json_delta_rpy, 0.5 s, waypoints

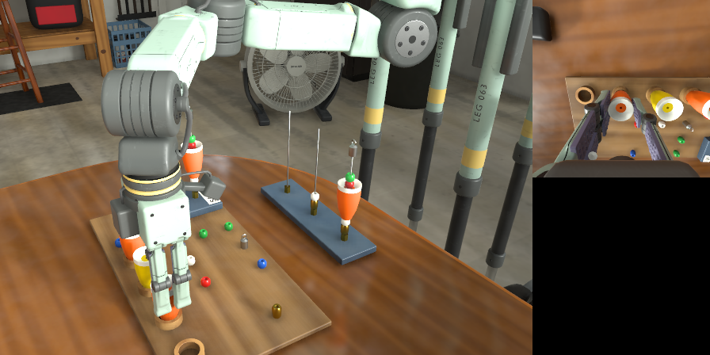R 818 166 824, 0 0 -100, -10 -99 0, 34. Base. Camera 1004 630 1258, -52 -70 -49, -80 59 1

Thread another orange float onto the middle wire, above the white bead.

{"arm": {"position": {"x": -12.0, "y": -3.0, "z": 37.0}, "rotation": {"roll": 0.1, "pitch": 0.0, "yaw": 0.0}, "grip": 0.25}, "base": {"forward": 0.1, "left": 0.0, "turn_left": 0.0}}
